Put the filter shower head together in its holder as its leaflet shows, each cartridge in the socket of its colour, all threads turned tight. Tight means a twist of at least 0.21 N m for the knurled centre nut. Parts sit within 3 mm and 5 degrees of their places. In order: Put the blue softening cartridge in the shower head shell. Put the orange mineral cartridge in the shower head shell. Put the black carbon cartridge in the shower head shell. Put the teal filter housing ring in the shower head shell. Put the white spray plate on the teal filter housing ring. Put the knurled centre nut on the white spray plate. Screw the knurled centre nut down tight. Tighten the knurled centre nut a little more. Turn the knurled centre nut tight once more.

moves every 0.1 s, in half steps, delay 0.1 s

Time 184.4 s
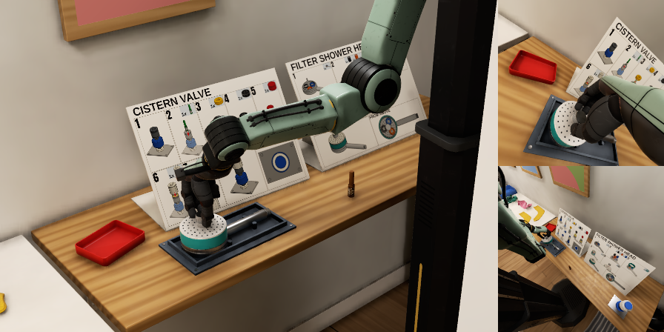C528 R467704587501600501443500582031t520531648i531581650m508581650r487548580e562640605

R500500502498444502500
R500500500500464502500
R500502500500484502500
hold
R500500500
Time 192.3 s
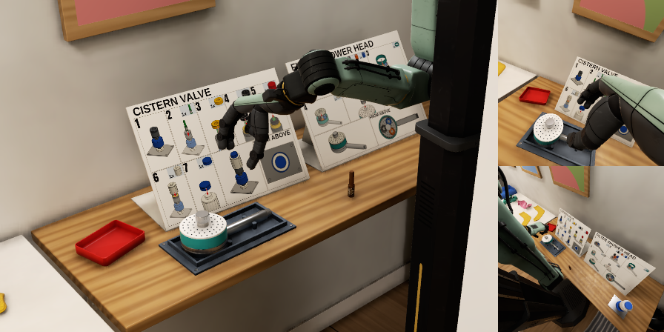C528 R489669593467594491442487580070t519512648i531600650m508600650r487548579e596643625

hold
hold
hold
hold
hold
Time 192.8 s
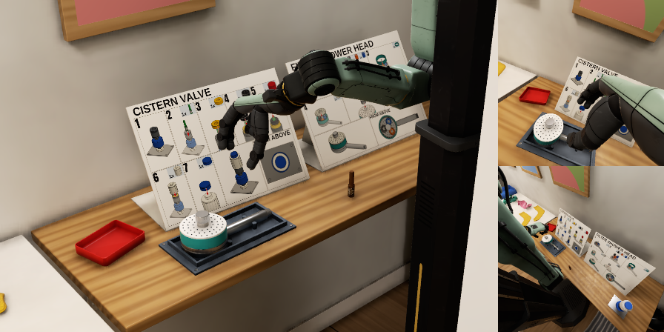C528 R489669593467594491442487580070t519512648i531600650m508600650r487548579e596643625

hold
hold
hold
hold
hold
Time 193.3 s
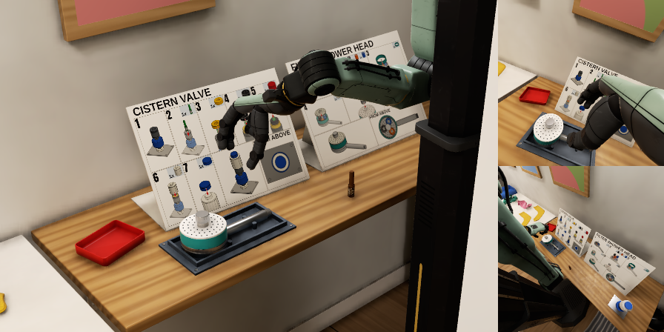C528 R489669593467594491442487580070t519512648i531600650m508600650r487548579e596643625

done
